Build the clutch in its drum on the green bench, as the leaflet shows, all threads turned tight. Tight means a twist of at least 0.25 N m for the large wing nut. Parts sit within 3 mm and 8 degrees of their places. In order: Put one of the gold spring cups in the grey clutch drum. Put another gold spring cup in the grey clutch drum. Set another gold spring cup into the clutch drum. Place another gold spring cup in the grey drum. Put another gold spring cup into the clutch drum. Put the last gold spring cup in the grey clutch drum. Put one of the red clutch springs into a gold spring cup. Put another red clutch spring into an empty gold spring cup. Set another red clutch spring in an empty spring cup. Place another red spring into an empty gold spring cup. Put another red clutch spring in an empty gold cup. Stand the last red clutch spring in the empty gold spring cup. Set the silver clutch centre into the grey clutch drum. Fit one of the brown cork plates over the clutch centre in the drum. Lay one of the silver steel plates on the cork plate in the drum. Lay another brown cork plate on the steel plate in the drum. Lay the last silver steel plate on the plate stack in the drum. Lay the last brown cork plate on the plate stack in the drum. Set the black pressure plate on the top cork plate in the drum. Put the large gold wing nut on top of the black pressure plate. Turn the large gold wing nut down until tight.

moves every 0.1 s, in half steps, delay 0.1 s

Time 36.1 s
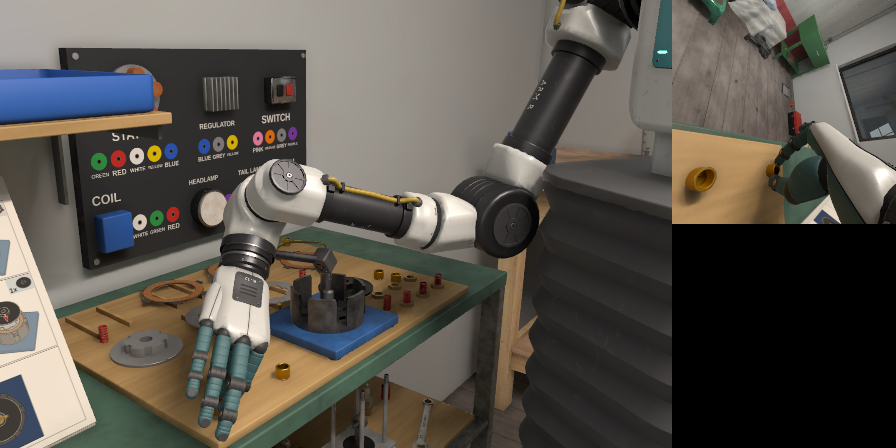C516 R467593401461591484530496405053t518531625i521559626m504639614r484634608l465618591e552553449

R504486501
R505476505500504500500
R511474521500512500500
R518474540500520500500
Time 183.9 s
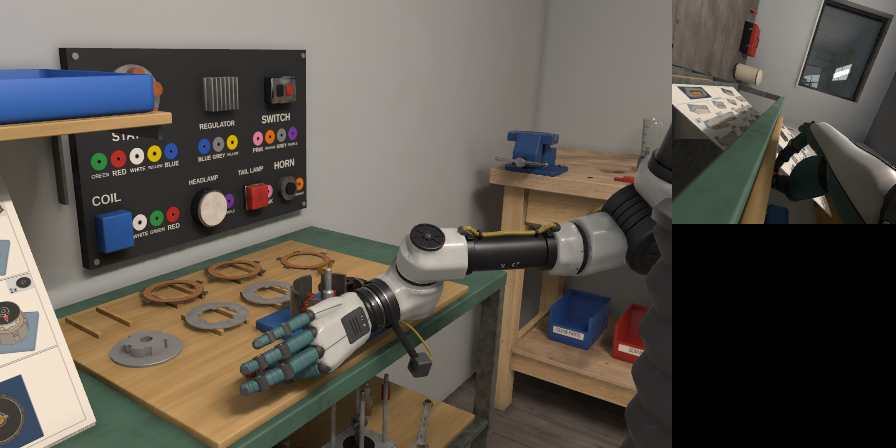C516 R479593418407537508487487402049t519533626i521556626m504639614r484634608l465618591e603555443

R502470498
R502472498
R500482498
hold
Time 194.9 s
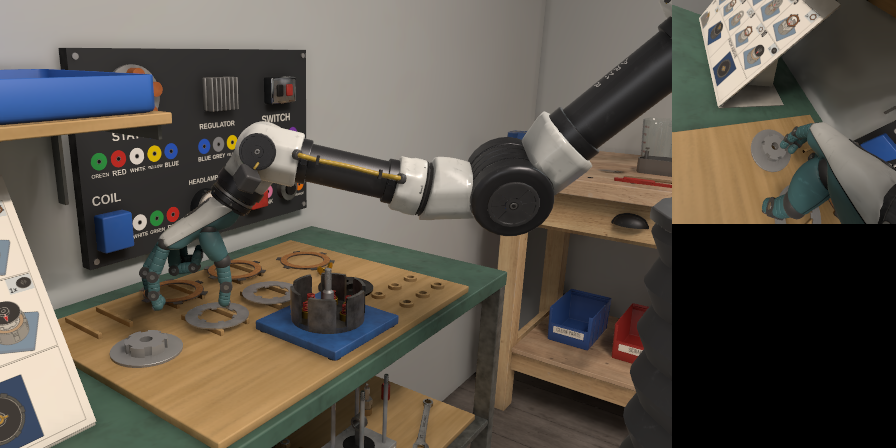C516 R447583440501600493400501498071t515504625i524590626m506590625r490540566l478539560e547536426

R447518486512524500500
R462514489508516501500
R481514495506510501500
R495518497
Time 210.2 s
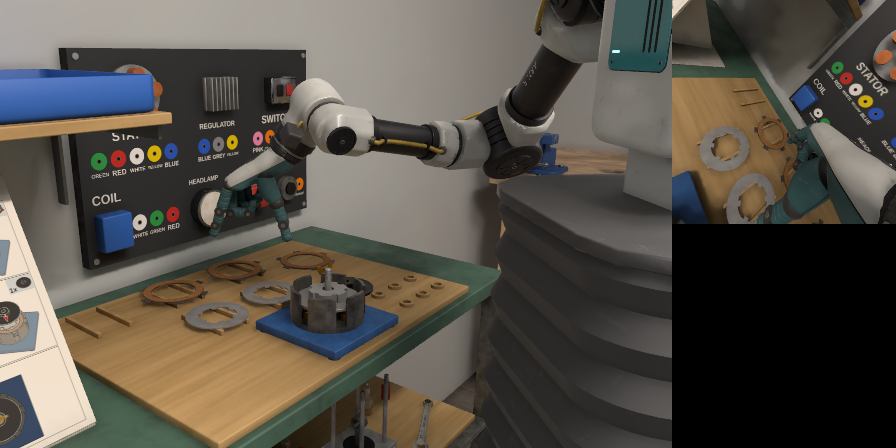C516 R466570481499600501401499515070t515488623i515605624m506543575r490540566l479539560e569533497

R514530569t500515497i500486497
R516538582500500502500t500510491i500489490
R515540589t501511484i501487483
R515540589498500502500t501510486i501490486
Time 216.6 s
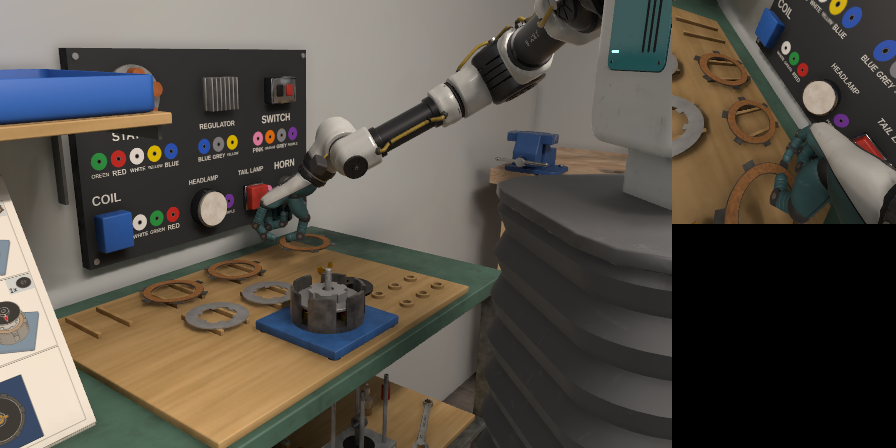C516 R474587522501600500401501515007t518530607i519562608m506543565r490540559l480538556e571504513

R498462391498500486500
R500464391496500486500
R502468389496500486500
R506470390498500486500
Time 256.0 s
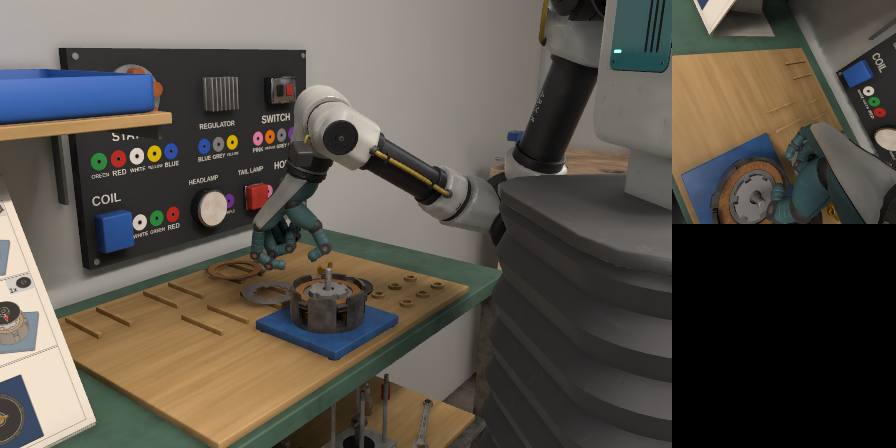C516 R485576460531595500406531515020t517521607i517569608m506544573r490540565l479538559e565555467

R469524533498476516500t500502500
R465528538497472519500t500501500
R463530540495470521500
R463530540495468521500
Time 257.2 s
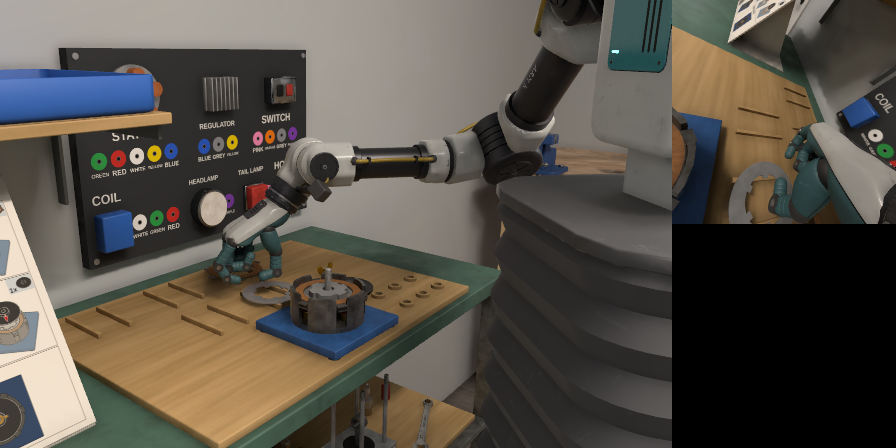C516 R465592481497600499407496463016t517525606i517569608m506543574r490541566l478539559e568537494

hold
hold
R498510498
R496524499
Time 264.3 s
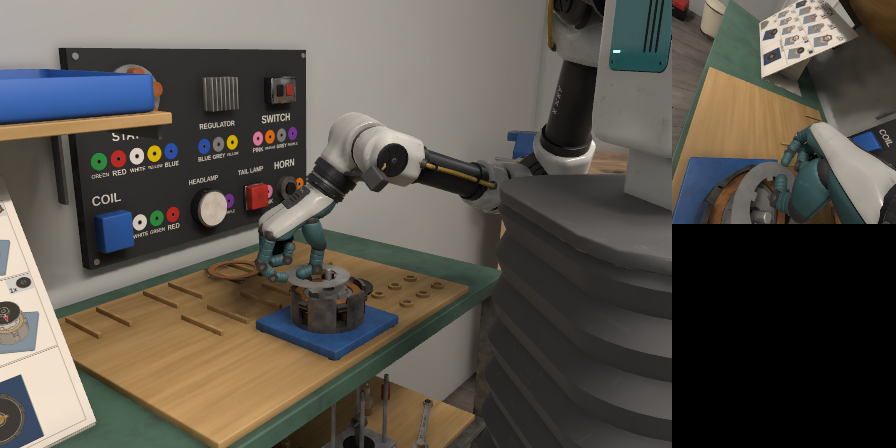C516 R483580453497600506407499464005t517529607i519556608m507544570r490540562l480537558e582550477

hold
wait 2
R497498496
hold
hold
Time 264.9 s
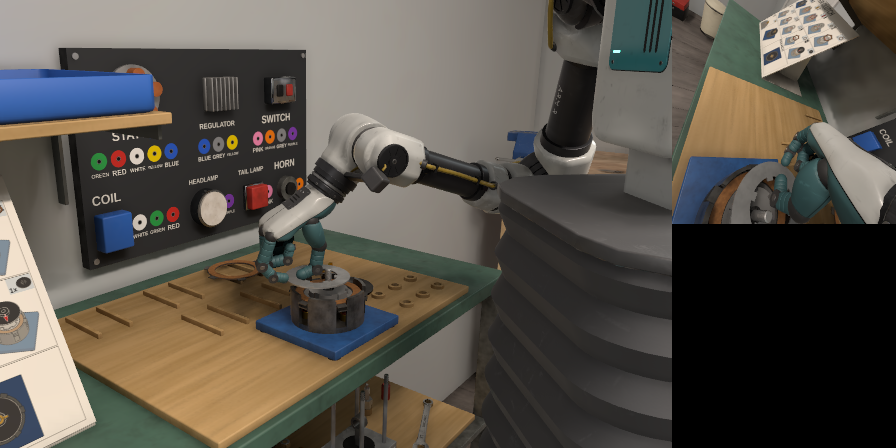C516 R483580453497600506407499464005t517529607i519556608m507544570r490540562l480537558e582550477

hold
R500504498500504500500
R500510498500506500500
R500510498
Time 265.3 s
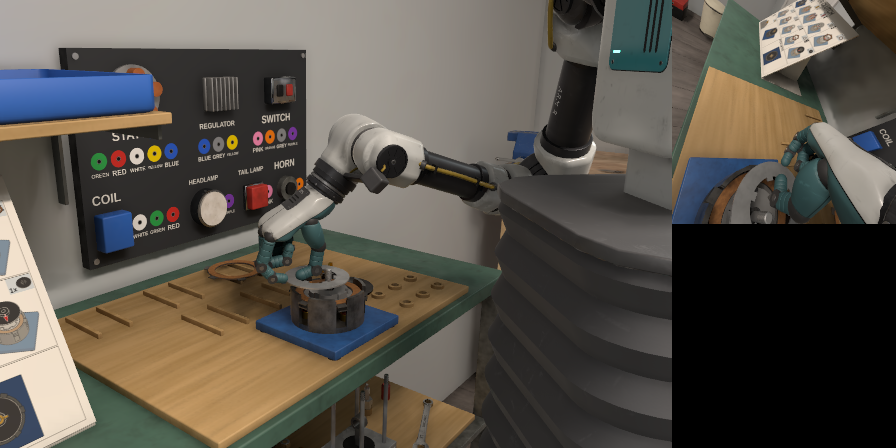C516 R483581453497600506406499466005t517529607i519556608m507544570r490540562l480537558e582551475

R498508498
R500504498
R500500498
hold
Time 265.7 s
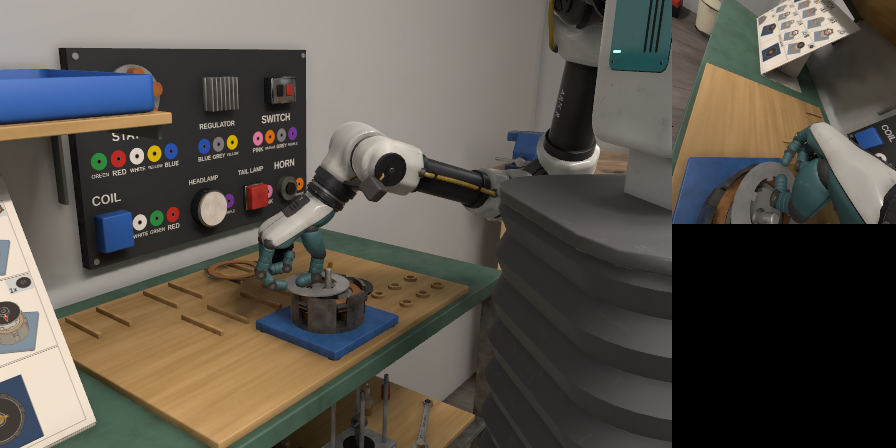C516 R483583453497600506406499467005t517529607i519556608m507544570r490540562l480537558e583551474

hold
Rt500501499i500497499l500499501
Rt500501500i500499500l500501500
Rt500498500i500502500l500501500
Rt500495501i500505500
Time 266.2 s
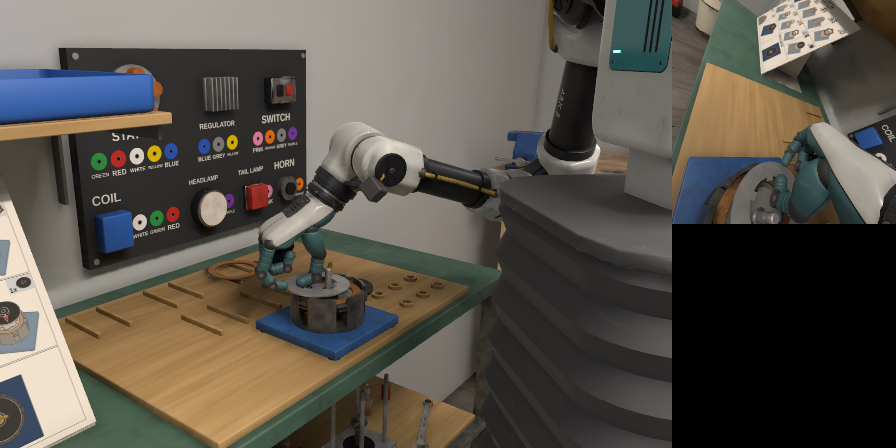C516 R483583453497600506406499467006t517529608i519556609m507544570r490540562l479537558e583551474

Rt499491499i499514499m500500501r500500501
Rt499494499i498511499m500500503r500500502l500501501
Rt500501499m500500504
Rr500500502
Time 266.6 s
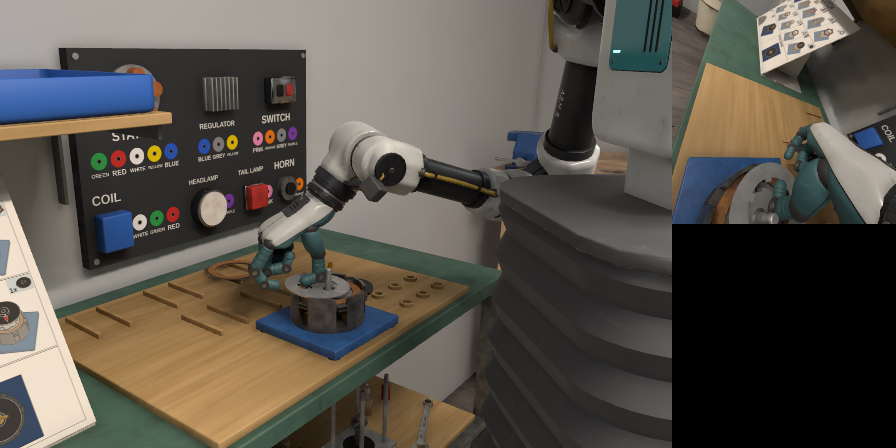C516 R483583453497600506406499467018t516522607i517568608m507543572r490541564l479538559e583551474

Rt501503499r500500502
hold
Rt500501500m500500501
Rr500500501
hold
R500494498
R500488498502502498500
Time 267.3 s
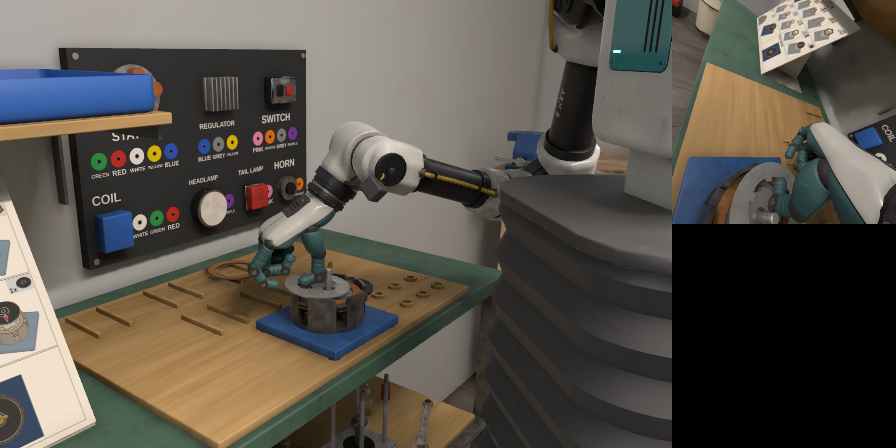C516 R483583453497600506406499467015t517526607i517568608m507544574r490540566l479538559e583551475

R498486500501502492500
R497490505502500484500
R497496509503500477500
R498498510504500473500
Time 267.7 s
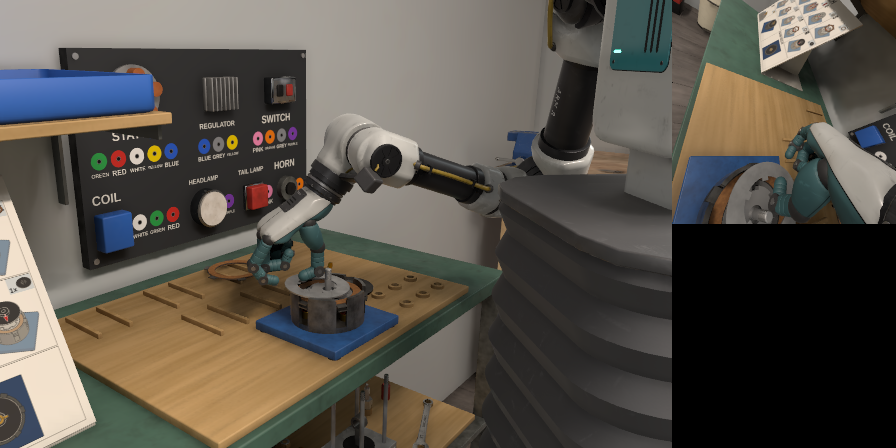C516 R483581454505600507406507468015t517526607i517568608m507544574r490540566l479538559e577551475

R498498510504502471500
R498496510504502473500
R500496512505500477500
R502500514502500486500
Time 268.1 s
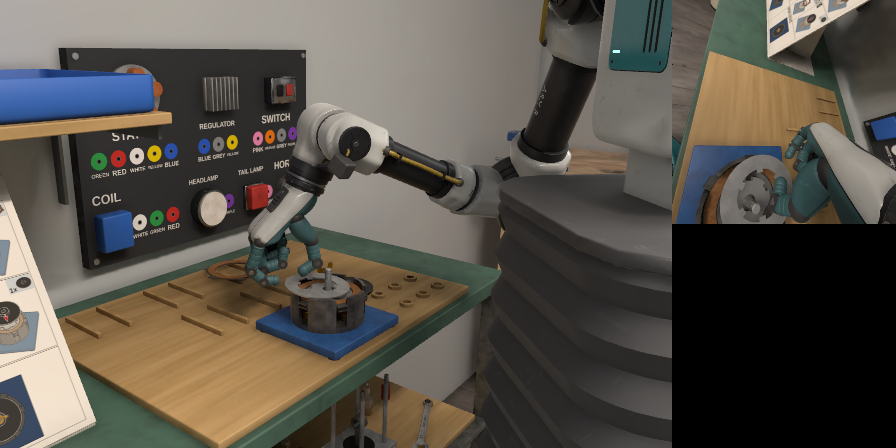C516 R483581457525596509409526469015t517526607i517568608m507544574r490540566l479538559e567552473

R503502518501500494500
R504506524
R505506519
R507504507
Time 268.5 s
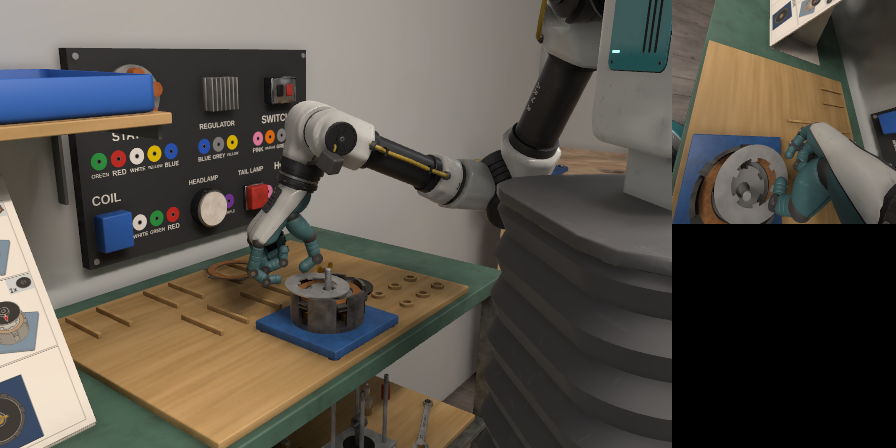C516 R484582462529595510410531469015t517526607i517568608m507544574r490540566l479538559e567549479

R508500497500500500500
R509498495
R509498495
R508498497
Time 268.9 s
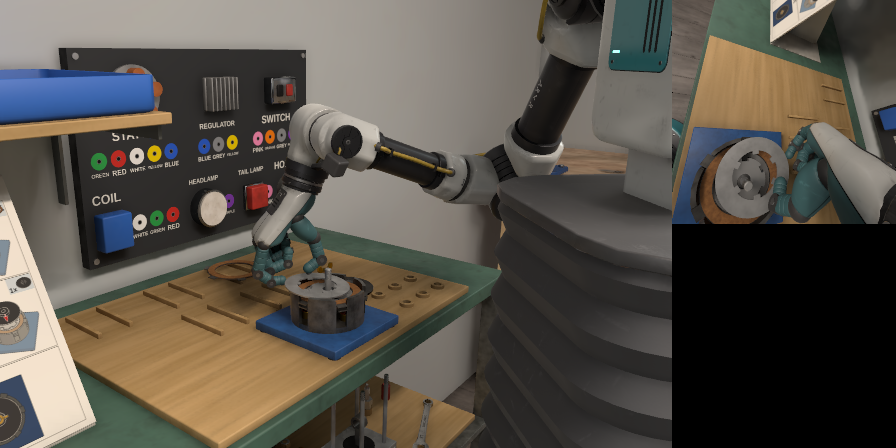C516 R486583462529595510410531469015t517526607i517569608m507544574r490540566l479538559e569548481

R508498497
R508498497
R506498497
hold
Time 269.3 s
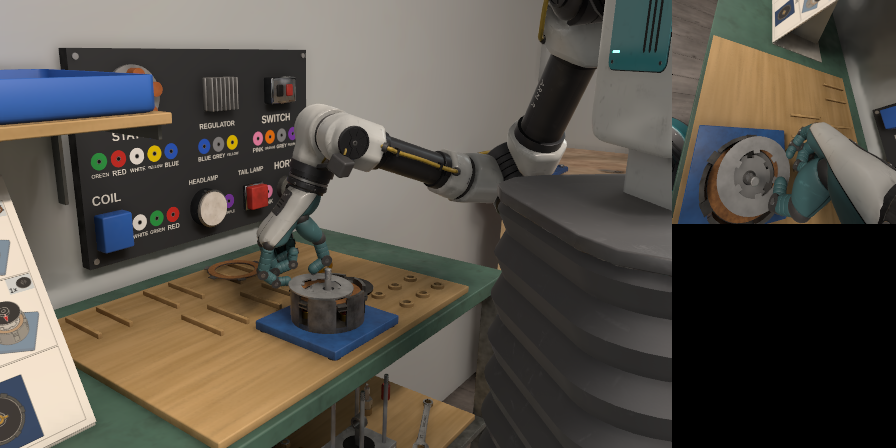C516 R488583462529595510410531469015t517526607i517569608m507544574r490540566l479538559e570547482

hold
hold
R495498497
R493498497
R493498491
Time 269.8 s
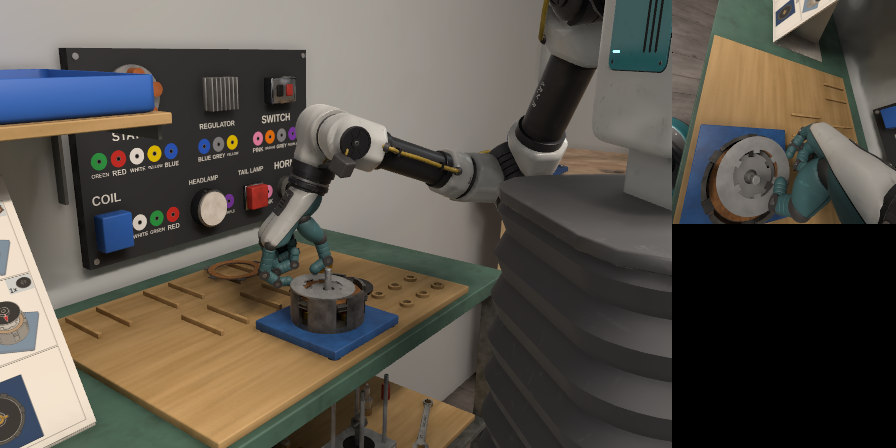C516 R487583462529595510410531469015t517526607i517569608m507544574r490540566l479538559e570548481

R494498487
R498496488
R503496495
R508498499
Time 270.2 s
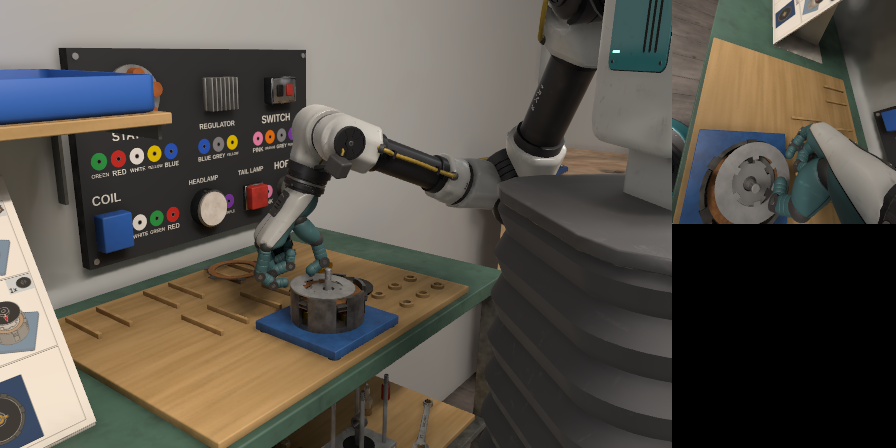C516 R486582460529595510410531469015t517526607i517569608m507544574r490540566l479538559e569549478

R510500499
R510500499
R508500499
R506500499
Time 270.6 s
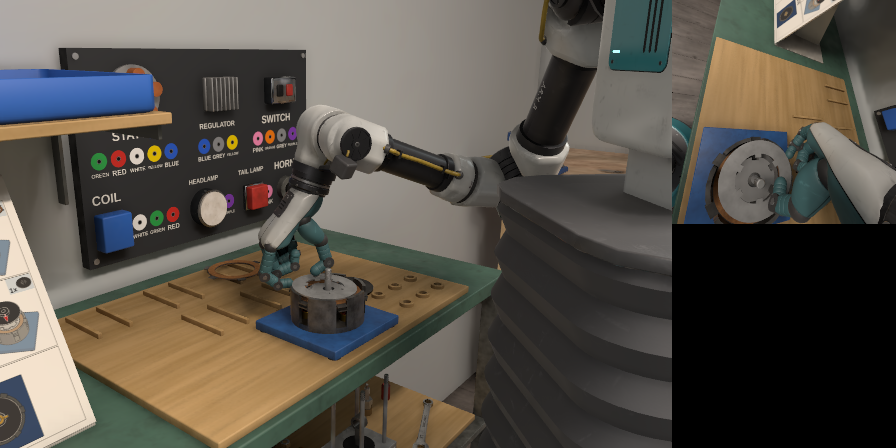C516 R489583460529595510410531469015t517526607i517569608m507544574r490540566l479538559e571549480

hold
hold
hold
R496496499
R494496499
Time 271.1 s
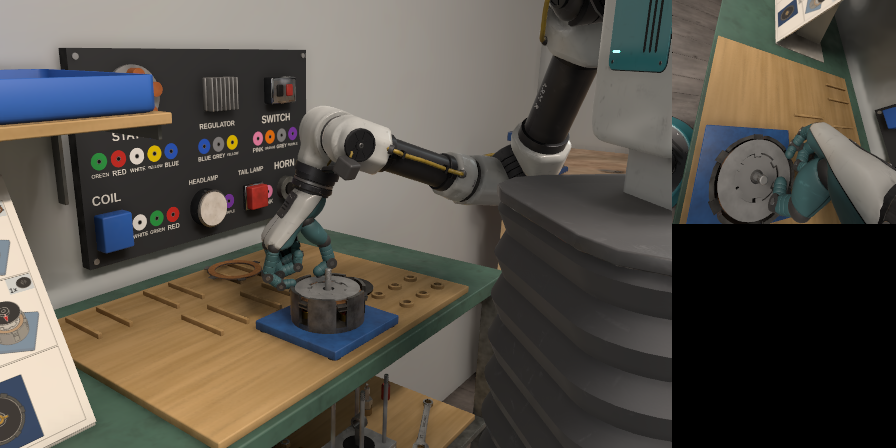C516 R489583461529595510410531469015t517526607i517569608m507544574r490540566l479538559e571548480

R493498497
R497498494i500499500
R501498494
R505498495
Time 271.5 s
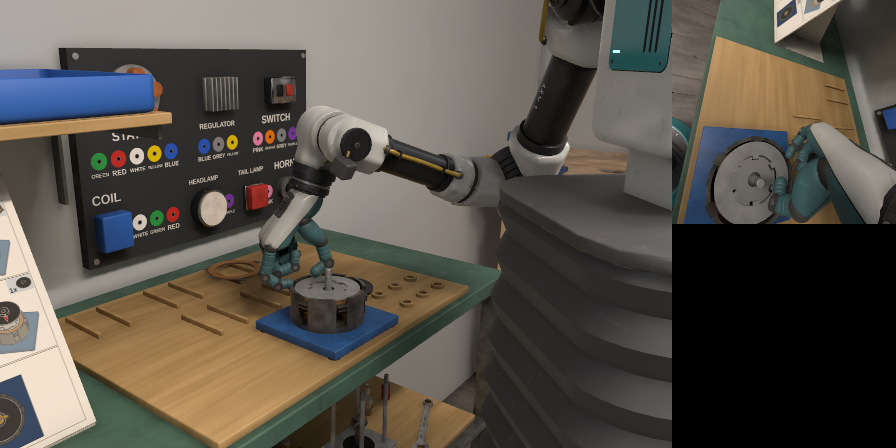C516 R488583460529595510410531469015t517526607i517568608m507544574r490540566l479538559e571549479

R506498497
R504496499
hold
R502498500
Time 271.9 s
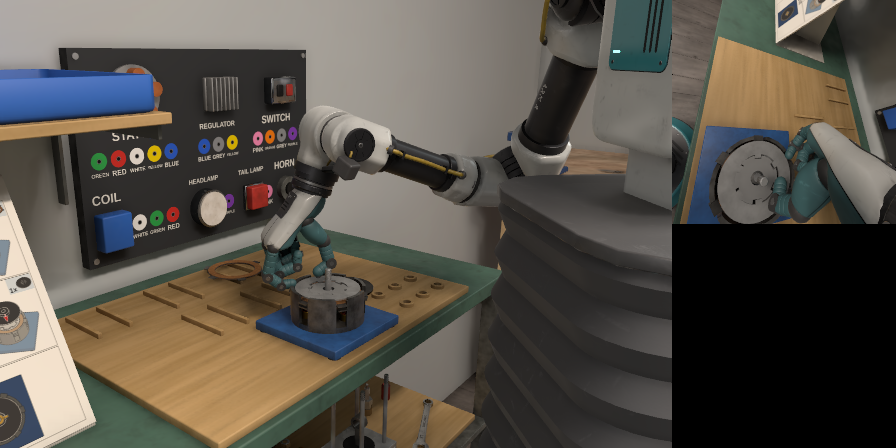C516 R489583460529595510410531469015t517526607i517568608m507544574r490540566l479538559e572548480

R504498499
hold
hold
hold
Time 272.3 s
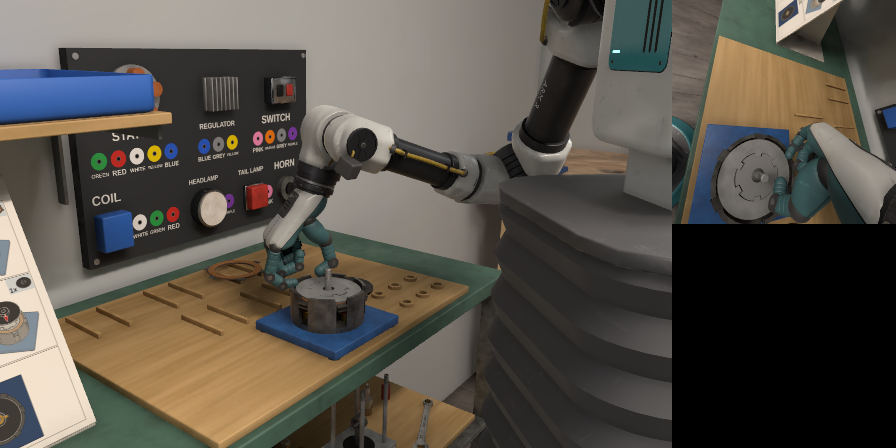C516 R490583461529595510410531469015t517526607i517568608m507544574r490540566l479538559e572548481

R498498498
R494498499
R493498497
R495498495i500501500
R499498494
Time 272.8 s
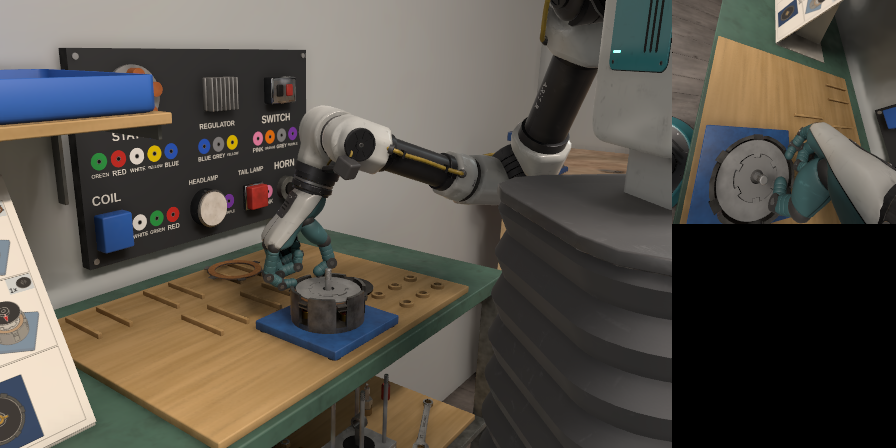C516 R489583460529595510410531469015t517526607i517567608m507544574r490540566l479538559e571549480

R503496495
R506496497
hold
R502498498
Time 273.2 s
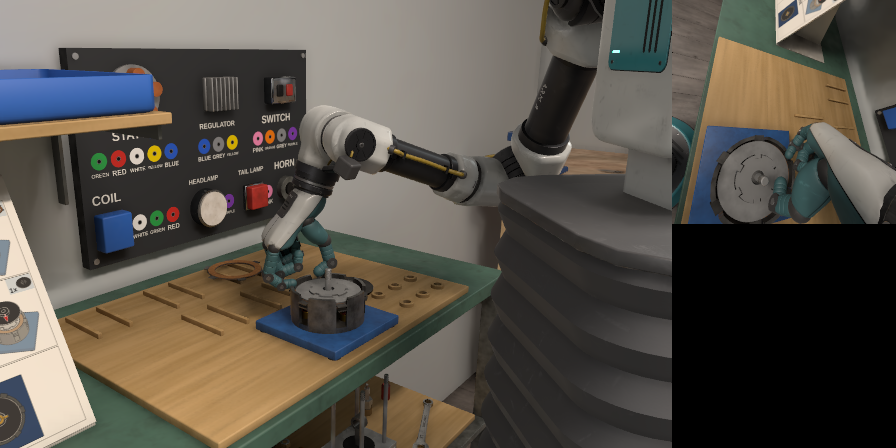C516 R490583460529595510410531469015t517526607i517568608m507544574r490540566l479538559e572548480

hold
R502498498
hold
hold
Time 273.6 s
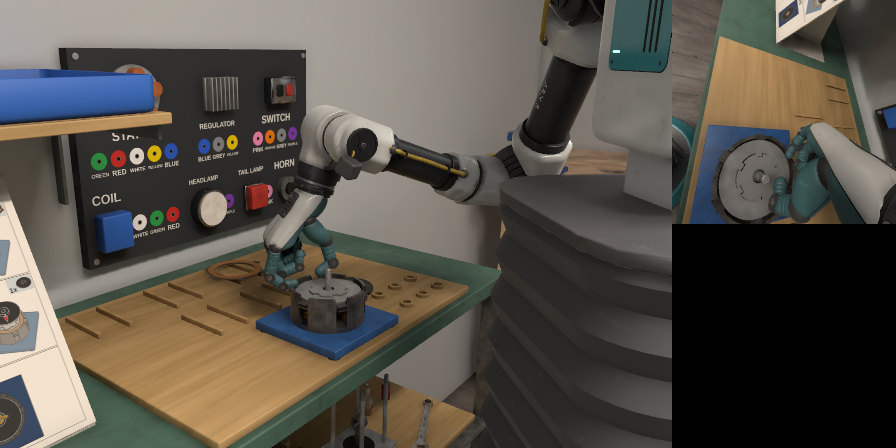C516 R490583460529595510410531469015t517526607i517568608m507544574r490540566l479538559e572548480

R500498498
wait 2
R498488498t500497500i500502500
R496478499
R490480503500498500500
R484490513498494502500
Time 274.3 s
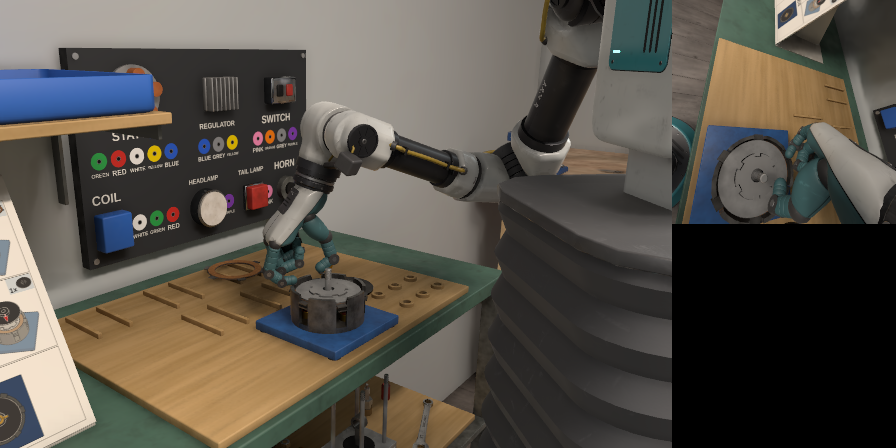C516 R489580460529595510410531469018t517523607i517570608m507544574r490540566l479538559e571547483

R468502529497488507500
R452510546496480511500
R440516559494476513500
R435518564492474515500
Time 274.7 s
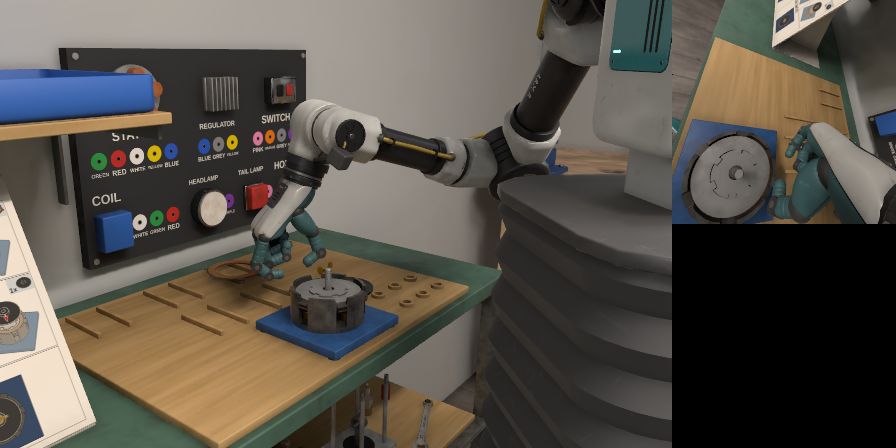C516 R481582468523597511413525458019t517523607i517570608m507544574r490540566l479538559e567539491

R433518567490472516500
R433518569490472516500
R431518569490474516500
R433516567490474516500
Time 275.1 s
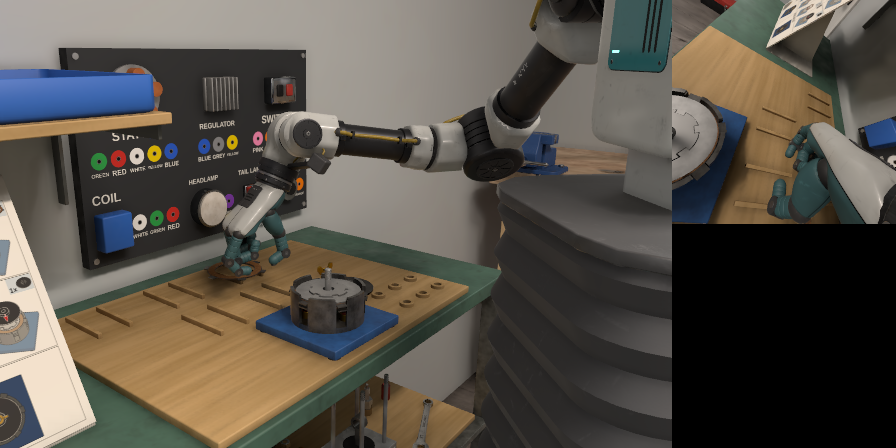C516 R466587483511599507421513440019t517523607i517570608m507544574r490540566l479538559e556535493

R442514559492476513500
R449514552494478511500
R456512547493480509500
R463508538495484507500
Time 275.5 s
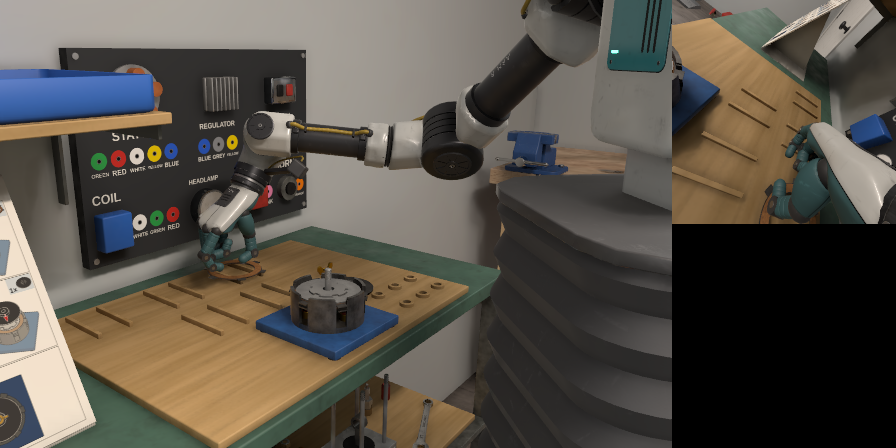C516 R453591496502600500432502427019t517523607i517570608m507544574r490540566l479538559e538532487

R472506530497488507500
R486502514499492504500
R500498502
hold
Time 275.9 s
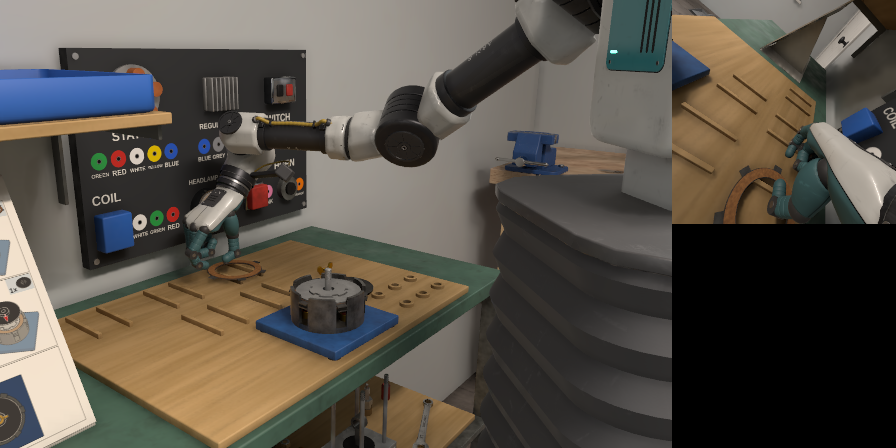C516 R447592501498600497438497421019t517523607i517570608m507544574r490540566l479538559e528527483

hold
hold
hold
R504496497
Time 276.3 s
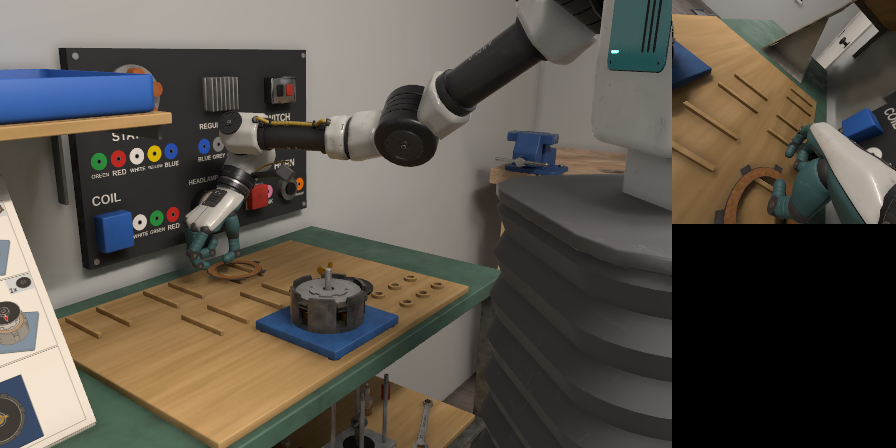C516 R447592501498600498438497422019t517523607i517570608m507544574r490540566l479538559e528527484

R506494497
hold
hold
hold
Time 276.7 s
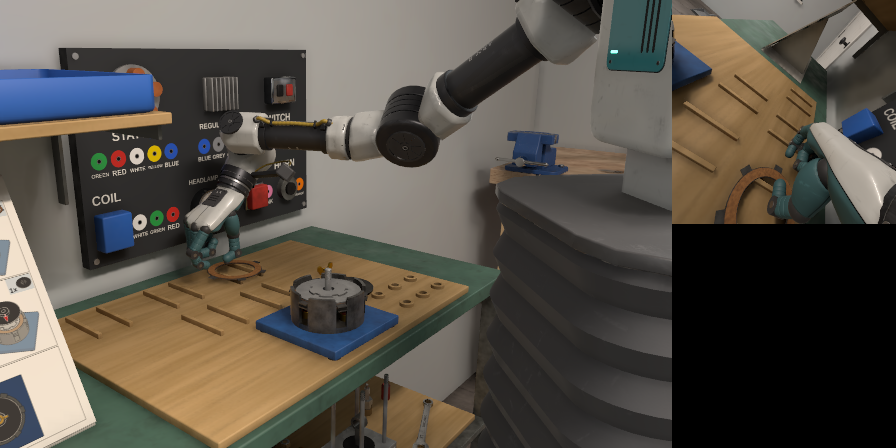C516 R448592501498600498438497421019t517523607i517570608m507544574r490540566l479538559e529528484

R500508500
R498520502498502500500
R498524500
R502522500500500500500
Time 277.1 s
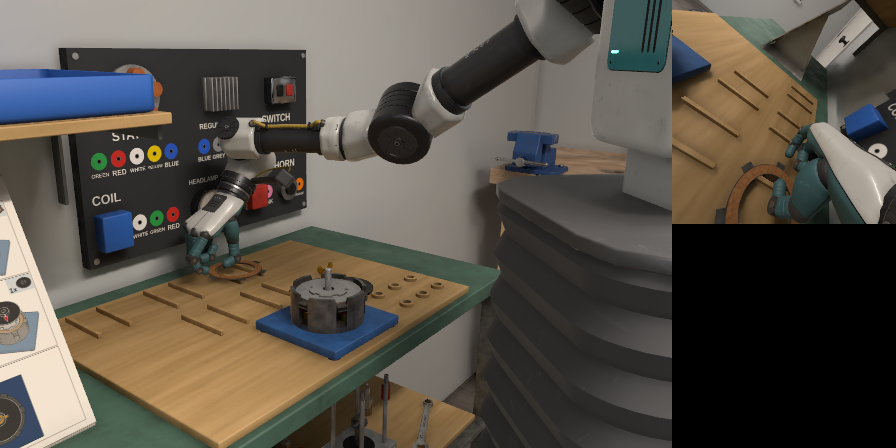C516 R447596502498600497437496422019t517523607i517570608m507544574r490540566l479538559e524525481

R503510495
hold
Rt499500500
hold
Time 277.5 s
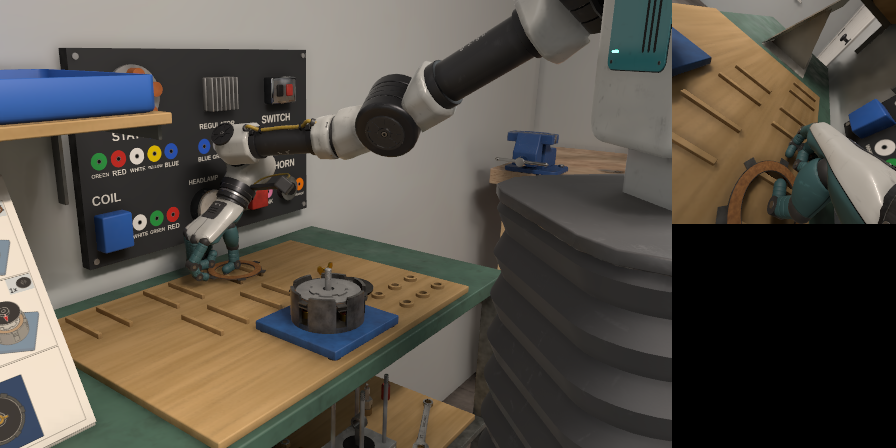C516 R447598502498600497438497422019t517523606i517570608m507544574r490540566l479538559e521523480

Rt500505500i500495500
hold
Ri500495500
Ri501495500
Rt501502501i501495500
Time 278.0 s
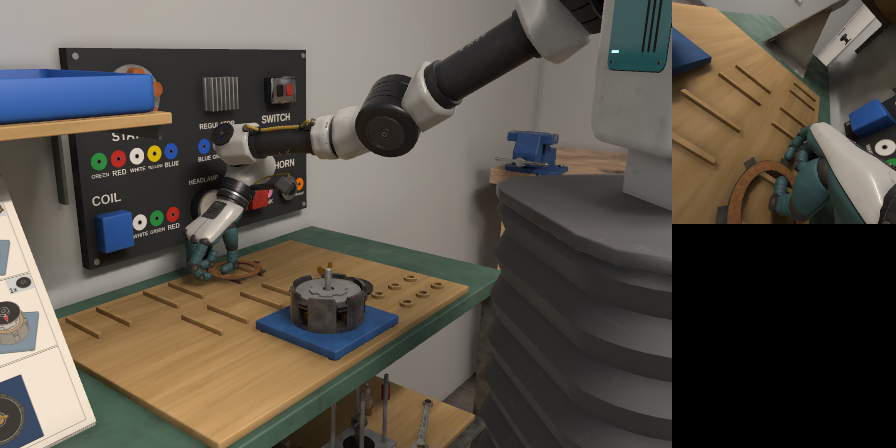C516 R447598502498600497438497422012t517527606i517565608m507544574r490540566l479538559e521523480

Rt501502501i501495500
Rt500503501i500495500
Rt500501501i499500500
Rt500503499i500497498m500500499r500500499l500501500
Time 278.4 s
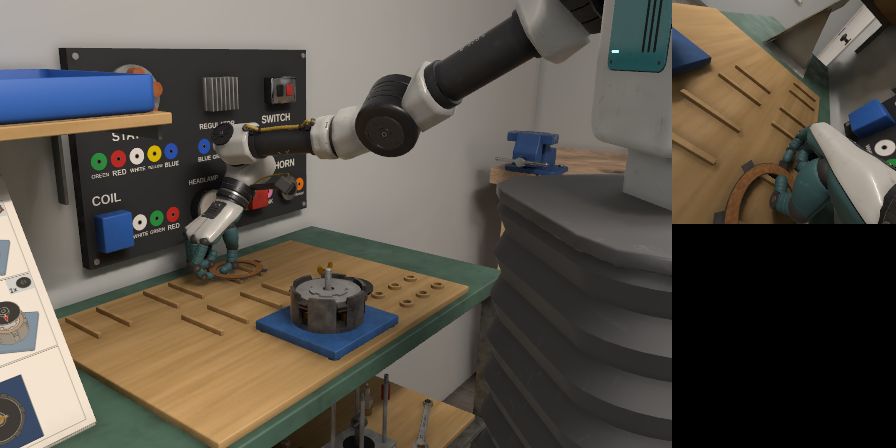C516 R447598502498600497438497422009t517528607i518561609m507544574r490540566l479538559e521523480

Rt501505497i501494496m500500497r500500497l500501498
Rt501507497i502492496l501500497
Rt501506497m500500497r500500497l501500497
Rm500500497r500500497l501501497
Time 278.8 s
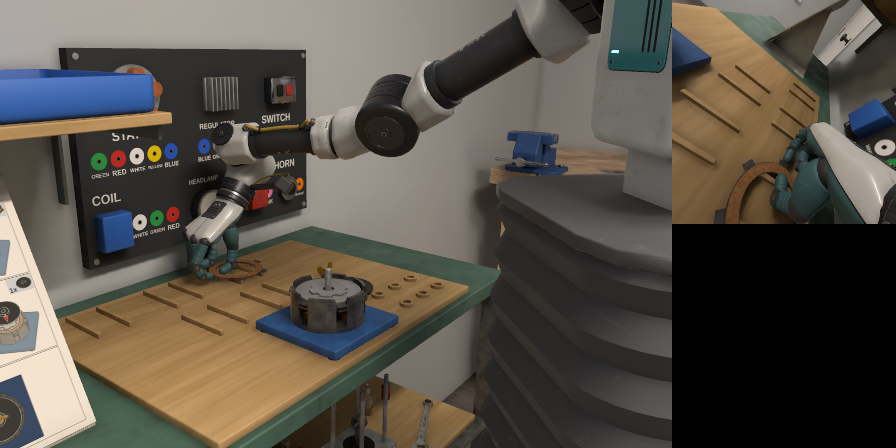C516 R447598502498600497438497422008t518530606i518562608m507544571r490540563l479539556e521523480

Rm500500497r500500497l500500498
Rt500505497m500500497r500500497l500500498
Rm500500497l501499501
Rt500504498
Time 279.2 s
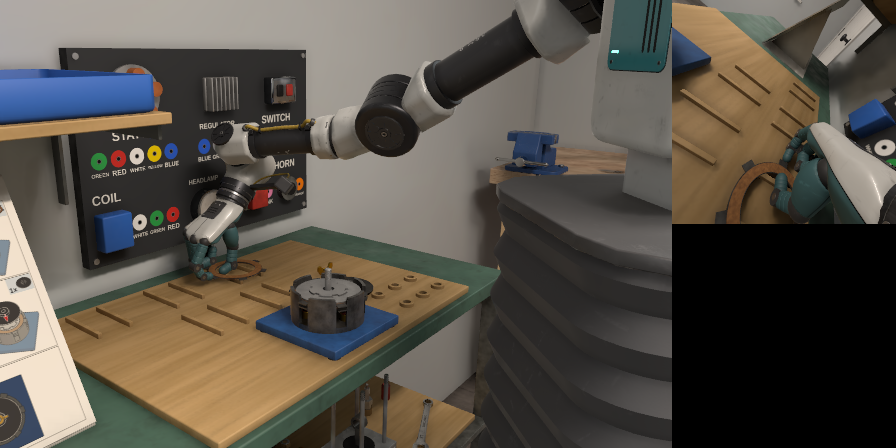C516 R447598502498600497438497422008t518530606i519562608m507544567r490540559l479539555e521523480

hold
Rl501499502
R505500495
hold
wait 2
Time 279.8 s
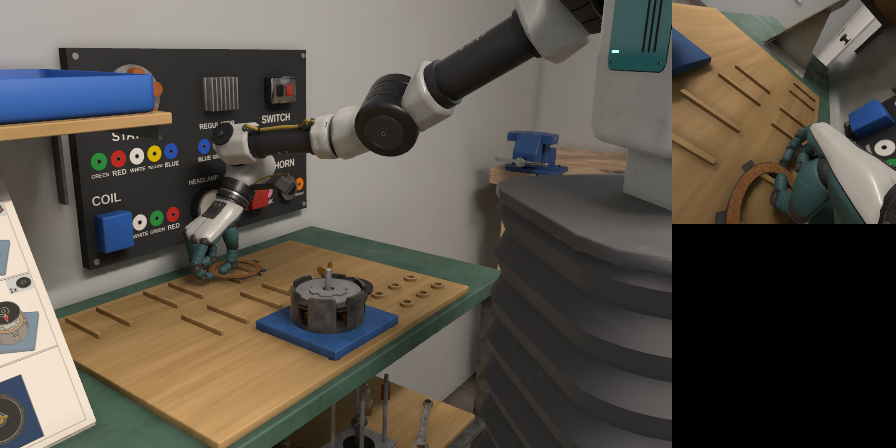C516 R447598502498600497438497422008t518530607i519562608m507544566r490540560l480538557e521523480

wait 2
R505488495
R505476495
R504464497l500499502
R505460495
